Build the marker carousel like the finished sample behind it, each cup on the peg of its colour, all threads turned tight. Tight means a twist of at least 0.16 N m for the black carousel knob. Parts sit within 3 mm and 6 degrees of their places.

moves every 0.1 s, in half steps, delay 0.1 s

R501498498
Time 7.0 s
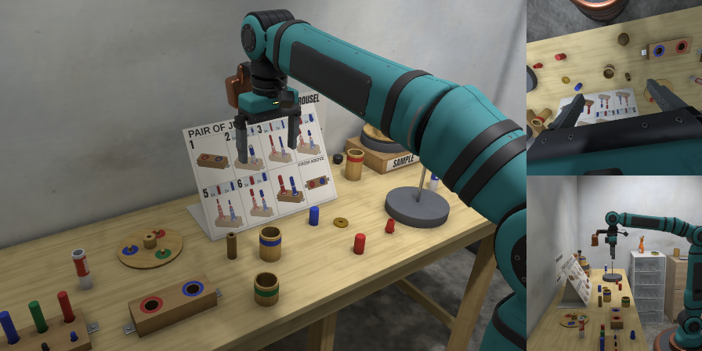C529 R499595440500600500417500445110

E503510
E510535
E520566
E527590
E528593
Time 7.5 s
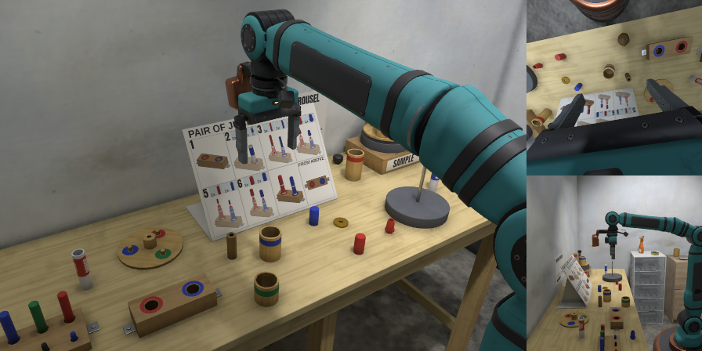C529 R499595440500600500417500445110

E522573
hold
hold
hold
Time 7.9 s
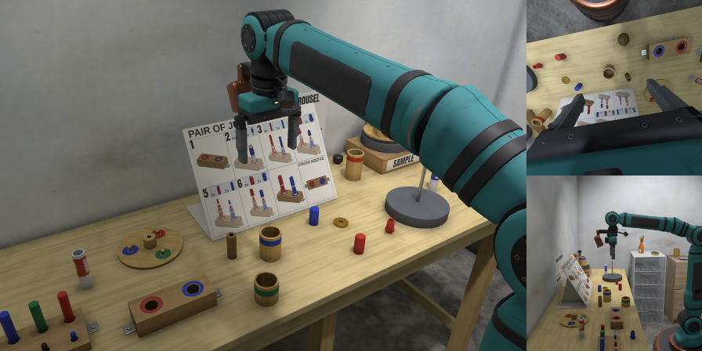C529 R499595440500600500417500445110

hold
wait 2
R503498499500500500460
R509506504500504500460
R518516512498510499460
